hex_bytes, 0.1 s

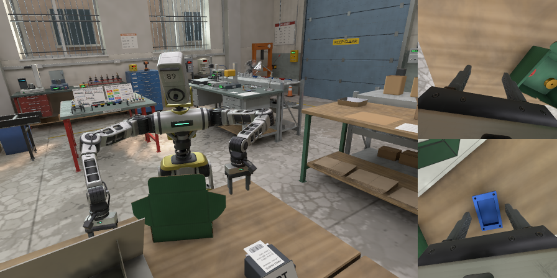R -444 699 769, 3 99 -15, -98 0 -17, 76. L 101 574 926, 0 100 0, -95 0 -32, 69. Base. Camera 1541, -2 34 94, 100 5 0

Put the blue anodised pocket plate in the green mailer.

7FF7FF80A8008008004F18008008008008008005EB800800800
